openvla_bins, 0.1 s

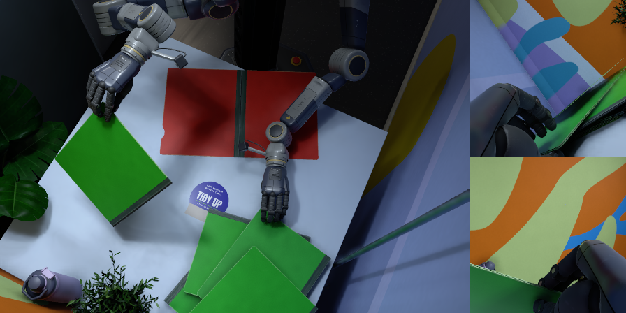R -291 -96 1060, -40 80 45, -38 30 -87, 0, tips 16 37 124, 23 50 125, 4 51 125, -12 51 121, -27 49 110. L 89 166 1335, -9 95 31, 7 -30 95, 24, tips 15 -28 124, 21 -67 125, 4 -67 126, -13 -68 122, -28 -70 109. Camera 2089, 0 -34 -94

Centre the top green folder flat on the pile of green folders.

128 128 128 128 128 128 0 128 128 128 128 128 128 128 128 128 128 128 128 128 128 128 127 130 127 128 128 128 74 128 128 128 128 128 128 128 128 128 128 128 128 128 128 128
